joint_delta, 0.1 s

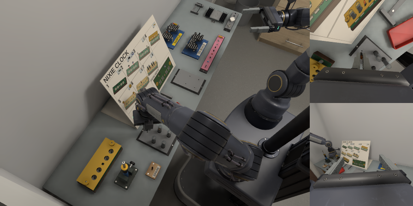R joints 41 -11 -20 125 68 89 52, 326 -315 1110, 76 65 -7, 64 -76 -5, 110. L joints 17 25 18 110 -36 52 -22, 424 248 860, 0 0 -100, -71 -70 0, 7. Torso joints 454. Camera 183 595 1759, 27 -44 -86, -80 -60 5

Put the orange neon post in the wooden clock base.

L525471507473528539445493
